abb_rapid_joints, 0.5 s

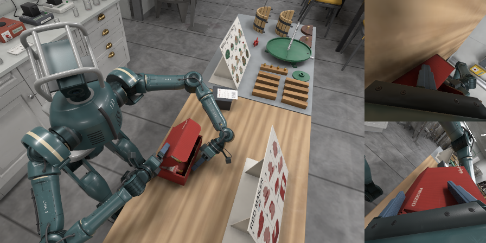R joints 61 39 -69 118 -69 42 -102, 341 59 888, -18 92 -35, 46 39 80, 109. L joints 92 38 -113 71 -23 74 8, 486 119 808, -35 -75 -57, 11 -63 77, 0. Torso joints 249. Base. Camera 702 -343 1706, -34 56 -75, 85 52 0
T_ROB_R: MoveAbsJ [60.6,38.8,-69.0,118.1,-68.6,42.1,-101.7], vmax, fine, tool0;
T_ROB_R: g_MoveTo 108.7;
T_ROB_L: MoveAbsJ [91.8,38.0,-112.6,71.1,-22.8,73.8,8.1], vmax, fine, tool0;
T_ROB_L: g_MoveTo 0.0;
Set_torso [249.3];
Set_base [0.0,0.0,0.0];

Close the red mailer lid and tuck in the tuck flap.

T_ROB_R: MoveAbsJ [60.8,38.2,-69.9,116.2,-67.5,42.1,-97.0], vmax, fine, tool0;
T_ROB_L: g_MoveTo 0.1;
Set_base [0.1,-0.1,0.0];
